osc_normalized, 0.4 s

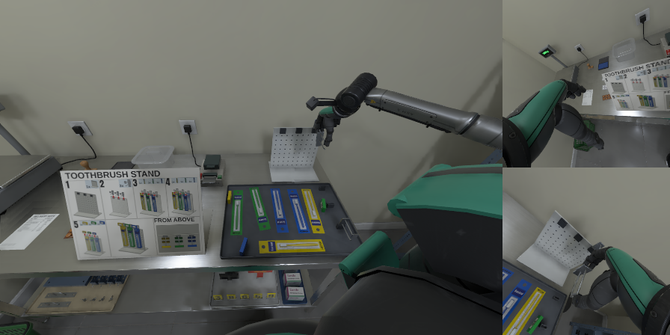R 409 -557 300, 1 -14 -99, 86 -50 8, 64, tips 15 6 124, 24 85 125, 7 85 125, -11 42 56, -22 42 51. L 458 292 485, 0 1 -100, -100 0 0, 96, tips 15 12 123, 21 -106 124, 4 -106 125, -13 -107 122, -28 -104 102. Base. Head -31 39. Camera 74 -45 602, 66 -41 -63, -52 -85 0

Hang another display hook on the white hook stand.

[0.497, -0.109, 0.253, 0.122, -0.006, 0.006, -0.02, 0.000, 0.000, 0.000, 0.000, 0.000, 0.000, 0.000, 0.000, 0.000, 0.000, 0.000, 0.000, 0.000, 0.000, 0.000, 0.000, 0.000, 0.000, 0.000, 0.000, 0.000, -1.00, 0.000, 0.000, 0.000, 0.000, 0.000, 0.000, 0.000, 0.000, 0.000, 0.000, 0.000, 0.000, 0.000, 0.000, 0.000, 0.000, 0.000, 0.000, 0.000, 0.000]
